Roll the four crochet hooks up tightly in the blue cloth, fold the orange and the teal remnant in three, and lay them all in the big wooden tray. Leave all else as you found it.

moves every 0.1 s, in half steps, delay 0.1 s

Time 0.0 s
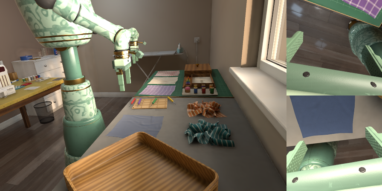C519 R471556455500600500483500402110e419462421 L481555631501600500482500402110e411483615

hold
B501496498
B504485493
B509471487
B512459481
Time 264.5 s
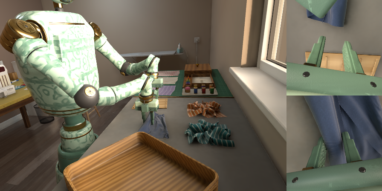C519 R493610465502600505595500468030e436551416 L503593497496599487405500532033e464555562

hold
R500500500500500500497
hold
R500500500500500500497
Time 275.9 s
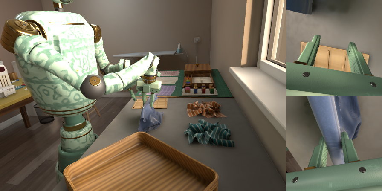C519 R493586465488599510594515469026e444542414 L484591507536585461417548528051e425557588

R470534509507502519500 L494506487497500488500
R475530509507500522500 L496506479497500488500
R477528508507500522500 L497506469497500488500
R478526507507500519500 L499506461497498488500
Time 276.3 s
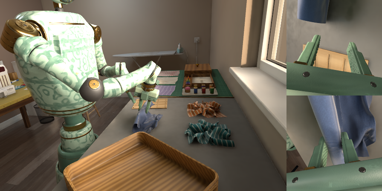C519 R487594467474595515590530470026e442545417 L482592504544580460421556526051e419558586

R478524507508500521500 L499506453496498486500e474526455
R482522505507500522500 L498506452496500486500
R483520503506500520500 L497508454497500488500
R487516506507500519500 L495508458498498489500
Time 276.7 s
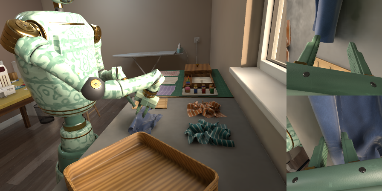C519 R482600468459589520584545472026e443545421 L482594495552575458427564524051e415563578

R489512505508500521500 L493506459499498491500
R492510503507500522500 L493506462498500494500
R492510503506500520500 L494508464500500496500
R494506502506500517500 L495508470500500496500
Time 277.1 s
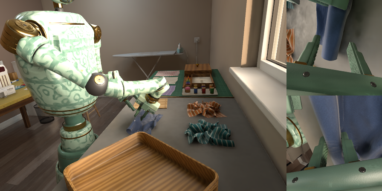C519 R480603469445580524576560475026e445542428 L481596486557571458431569523051e412566570

R494502502505500516500 L496506474
R497502502504500510500e523450554 L494504480501498497500
R497500499500500504500e518454548 L496502486
Re511472529
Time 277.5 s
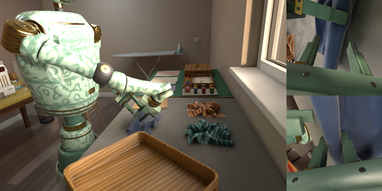C519 R479604470437572527569569477026e450533438 L480597480559569458433571522051e410568564

L499500498
R500500500
hold
hold
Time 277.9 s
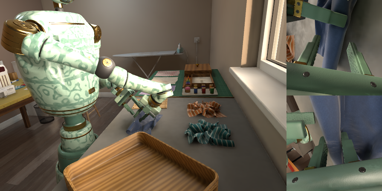C519 R479604470436572527568569477026e452530442 L480597479559569458433571522051e410568563

hold
hold
hold
hold
hold
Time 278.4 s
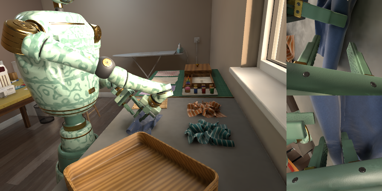C519 R479604470436572527569569477026e452530442 L480597479559569458433571522051e410568563

hold
hold
hold
hold
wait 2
